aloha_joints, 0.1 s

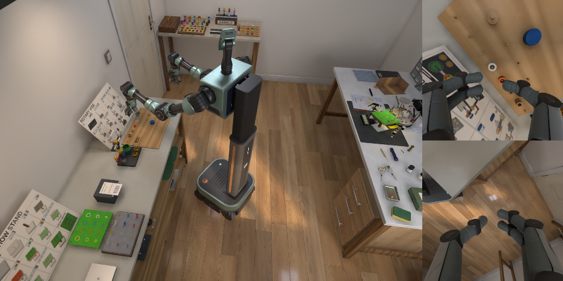R joints 52 -10 56 -6 -107 11, 649 -150 106, 0 0 -100, 100 -10 0, 17, tips 0 -18 146, 12 16 147, -12 16 147. L joints 50 8 58 6 -107 -14, 643 313 95, 0 0 -100, -99 17 0, 30, tips 0 24 129, 12 -23 131, -12 -23 131. Torso joints 749. Base. Camera -660 1081 1384, 40 -52 -75, -79 -61 0
[0.865, 0.147, 1.006, 0.104, -1.875, -0.252, 0.24, 0.000, 0.024, 0.129, 0.012, -0.023, 0.131, -0.012, -0.023, 0.131, 0.900, -0.168, 0.970, -0.112, -1.868, 0.198, 0.13, 0.000, -0.018, 0.146, 0.012, 0.016, 0.147, -0.012, 0.016, 0.147, 0.749, 0.000, 0.000, 0.000]

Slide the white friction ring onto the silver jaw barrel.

[0.854, 0.145, 0.971, 0.103, -1.830, -0.254, 0.24, 0.000, 0.024, 0.129, 0.012, -0.022, 0.130, -0.012, -0.023, 0.130, 0.900, -0.168, 0.970, -0.112, -1.867, 0.199, 0.14, 0.000, -0.018, 0.146, 0.012, 0.017, 0.147, -0.012, 0.017, 0.147, 0.749, 0.000, 0.000, 0.000]
